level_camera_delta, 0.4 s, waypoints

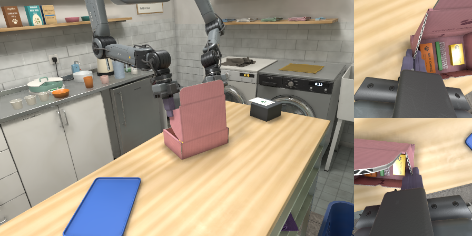R -44 375 906, 15 97 -20, -71 -3 -70, 2. L 169 394 1038, 15 81 -56, -97 2 -23, 6. Base. Camera 559, -2 40 92, 100 6 0

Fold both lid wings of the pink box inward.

R506507518493530490498 L477509500488470498494 B500500500
